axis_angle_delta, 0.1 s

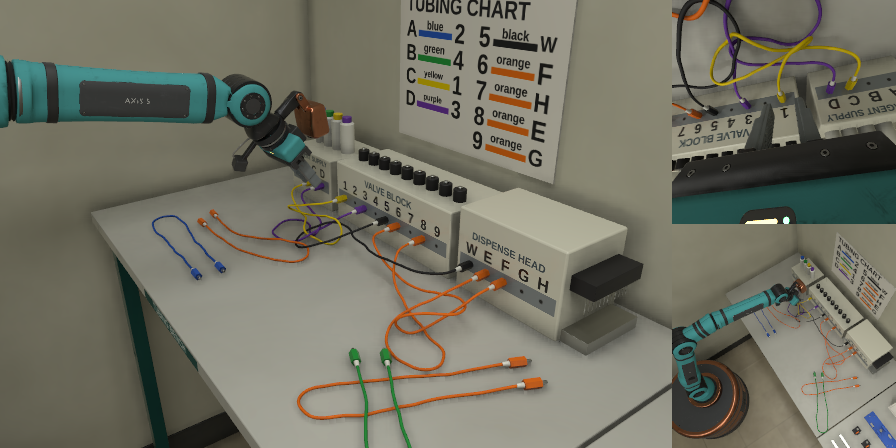R 923 -162 966, 59 -8 -81, 14 99 0, 27. Camera 196 -1045 1384, 61 68 -42, 73 -68 -3

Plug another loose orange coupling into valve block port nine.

position: -6.6 3.6 3.5; rotation: 0.05 0.29 0.96 5.2
